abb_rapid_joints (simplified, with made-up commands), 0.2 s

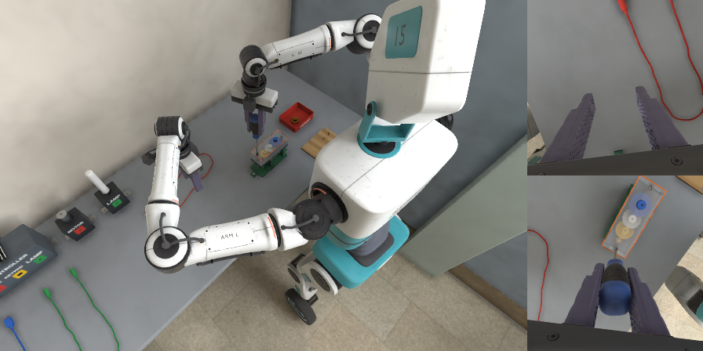R joints 128 -10 -110 67 -44 82 130, 417 110 256, -1 2 -100, -88 -47 0, 29. L joints 112 69 -101 105 -80 97 -51, 423 365 184, 0 0 -100, 100 6 0, 54. Torso joints 383. Base. Camera -110 484 1006, 42 -32 -85, -63 -78 -2
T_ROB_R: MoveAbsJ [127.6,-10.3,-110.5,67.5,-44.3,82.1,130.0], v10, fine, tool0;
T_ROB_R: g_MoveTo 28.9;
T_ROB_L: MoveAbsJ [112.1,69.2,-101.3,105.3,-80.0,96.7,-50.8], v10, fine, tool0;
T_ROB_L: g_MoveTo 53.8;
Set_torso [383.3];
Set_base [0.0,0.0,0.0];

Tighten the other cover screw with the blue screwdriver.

T_ROB_R: MoveAbsJ [127.1,-9.5,-109.1,67.1,-45.0,83.3,124.6], v30, fine, tool0;
T_ROB_R: g_MoveTo 0.0;
T_ROB_L: MoveAbsJ [112.1,69.2,-101.3,105.4,-80.0,96.7,-50.8], v10, fine, tool0;
Set_base [0.0,-0.1,0.0];
